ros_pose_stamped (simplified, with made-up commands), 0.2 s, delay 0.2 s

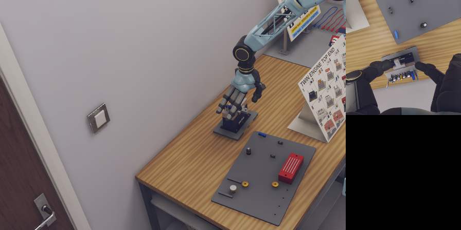R 716 -14 174, 2 1 -100, 25 97 2, 58, tips 0 -41 165, 30 123 159, 0 40 167, -30 124 157. Camera -174 1180 1424, 58 -50 -65, -73 -66 -14
pose: {position: {x: 0.7162, y: -0.0138, z: 0.1736}, orientation: {x: 0.128, y: 0.992, z: 0.007, w: 0.007}}
gripper: {position: 0.0577}
thumb: {thumb_x: 0.0000, thumb_y: -0.0413, thumb_z: 0.1649}
index: {index_x: 0.0303, index_y: 0.1227, index_z: 0.1588}
middle: {middle_x: 0.0000, middle_y: 0.0397, middle_z: 0.1672}
ring: {ring_x: -0.0303, ring_y: 0.1242, ring_z: 0.1572}

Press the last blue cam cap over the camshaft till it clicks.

pose: {position: {x: 0.6893, y: -0.0199, z: 0.1505}, orientation: {x: -0.133, y: 0.991, z: 0.007, w: 0.002}}
thumb: {thumb_x: 0.0000, thumb_y: -0.0415, thumb_z: 0.1647}
index: {index_x: 0.0303, index_y: 0.1257, index_z: 0.1558}
middle: {middle_x: 0.0000, middle_y: 0.0396, middle_z: 0.1673}
ring: {ring_x: -0.0303, ring_y: 0.1245, ring_z: 0.1569}
